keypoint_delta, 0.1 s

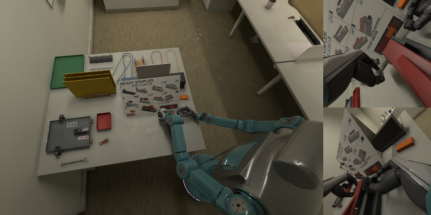R 183 1061 447, -96 1 -27, -26 26 93, 10, tips 15 30 124, 16 64 125, 6 45 62. L 36 1056 405, -37 93 -10, 27 0 -96, 9, tips 15 -30 124, 15 -62 125, 7 -45 63. Base. Camera 1966, 4 91 42, 100 -5 0

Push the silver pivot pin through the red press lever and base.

R500500500498502509503497491t501514496i502486496m500500500 L505500501497500509502500492t502477492i504521491m500500500 B500500500
